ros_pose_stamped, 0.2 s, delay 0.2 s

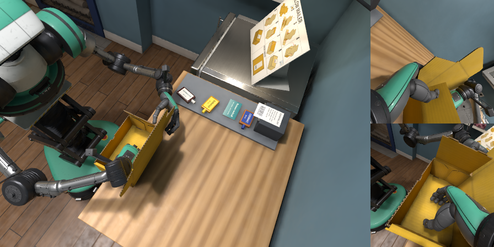R 509 -60 876, -30 -10 -95, -3 100 -9, 55, tips 15 12 124, 21 82 125, 4 82 126, -13 82 122, -27 84 109. L 585 99 983, -3 -100 -4, -99 3 13, 44, tips 16 -29 124, 21 -82 128, 4 -92 126, -12 -95 122, -28 -96 106. Base. Camera 815 -237 1724, -17 45 -87, 88 46 6
right_pose: {position: {x: 0.5091, y: -0.0599, z: 0.8758}, orientation: {x: 0.008, y: -0.987, z: 0.048, w: 0.155}}
right_gripper: {position: 0.0552}
right_thumb: {thumb_x: 0.0149, thumb_y: 0.0117, thumb_z: 0.1244}
right_index: {index_x: 0.0211, index_y: 0.0816, index_z: 0.1249}
right_middle: {middle_x: 0.0041, middle_y: 0.0821, middle_z: 0.1256}
right_ring: {ring_x: -0.0125, ring_y: 0.0821, ring_z: 0.1217}
right_little: {little_x: -0.0274, little_y: 0.0843, little_z: 0.1094}
left_pose: {position: {x: 0.5847, y: 0.0986, z: 0.9827}, orientation: {x: 0.534, y: -0.485, z: 0.449, w: 0.528}}
left_gripper: {position: 0.0436}
left_thumb: {thumb_x: 0.0163, thumb_y: -0.0286, thumb_z: 0.1244}
left_index: {index_x: 0.0207, index_y: -0.0825, index_z: 0.1280}
left_middle: {middle_x: 0.0040, middle_y: -0.0920, middle_z: 0.1260}
left_ring: {ring_x: -0.0124, ring_y: -0.0954, ring_z: 0.1220}
left_little: {little_x: -0.0276, little_y: -0.0964, little_z: 0.1064}
base: {forward: 0.0000, left: 0.0000, turn_left: 0.000}

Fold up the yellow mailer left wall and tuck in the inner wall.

right_pose: {position: {x: 0.5101, y: -0.0605, z: 0.8613}, orientation: {x: 0.003, y: -0.984, z: 0.064, w: 0.169}}
right_gripper: {position: 0.0557}
right_thumb: {thumb_x: 0.0150, thumb_y: 0.0113, thumb_z: 0.1245}
right_index: {index_x: 0.0211, index_y: 0.0817, index_z: 0.1249}
right_middle: {middle_x: 0.0041, middle_y: 0.0825, middle_z: 0.1258}
right_ring: {ring_x: -0.0195, ring_y: 0.0979, ring_z: 0.1217}
right_little: {little_x: -0.0270, little_y: 0.0848, little_z: 0.1094}
left_pose: {position: {x: 0.5851, y: 0.0613, z: 0.9481}, orientation: {x: 0.511, y: -0.515, z: 0.418, w: 0.547}}
left_gripper: {position: 0.0748}
left_thumb: {thumb_x: 0.0143, thumb_y: 0.0054, thumb_z: 0.1214}
left_index: {index_x: 0.0210, index_y: -0.0846, index_z: 0.1255}
left_middle: {middle_x: 0.0040, middle_y: -0.0848, middle_z: 0.1256}
left_ring: {ring_x: -0.0124, ring_y: -0.0853, ring_z: 0.1220}
left_little: {little_x: -0.0286, little_y: -0.0910, little_z: 0.1083}
